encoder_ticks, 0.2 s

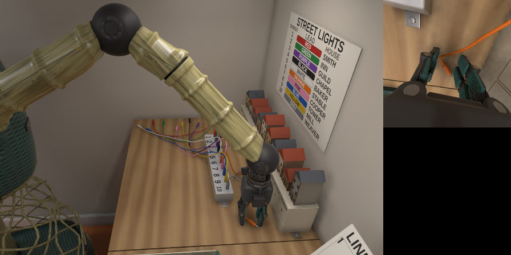R joints 122 3 -25 80 26 -48 76, 842 -471 18, -1 -1 -100, 94 -35 -1, 43. Torso joints 559. Base. Camera 483 -939 718, 27 79 -55, 95 -32 1
3433,2083,1762,2956,2346,1508,2909,43,559,0,0,2048

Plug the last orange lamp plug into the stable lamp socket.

3433,2083,1763,2956,2346,1507,2909,30,559,0,0,2048
